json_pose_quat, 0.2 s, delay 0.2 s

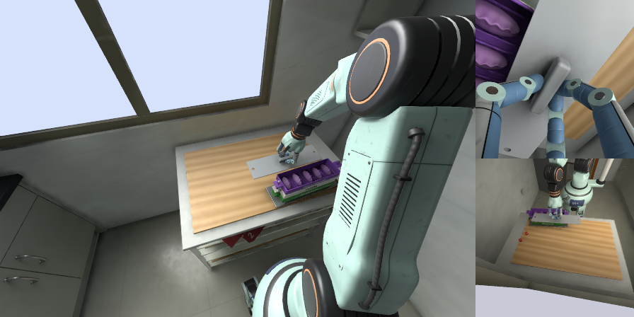R 439 -176 995, 15 3 -99, 99 -1 15, 9, tips 0 -22 147, 7 5 146, -6 5 147. Base. Camera 44 185 1552, 62 -21 -76, -32 -95 0
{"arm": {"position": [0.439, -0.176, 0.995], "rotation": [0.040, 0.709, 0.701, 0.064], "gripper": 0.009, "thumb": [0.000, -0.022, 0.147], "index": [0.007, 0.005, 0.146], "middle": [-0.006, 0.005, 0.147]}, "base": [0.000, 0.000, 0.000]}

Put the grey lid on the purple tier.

{"arm": {"position": [0.372, -0.242, 1.012], "rotation": [0.038, 0.706, 0.705, 0.058], "gripper": 0.000, "thumb": [0.000, -0.009, 0.141], "index": [-0.005, -0.003, 0.138], "middle": [0.008, -0.004, 0.138]}}
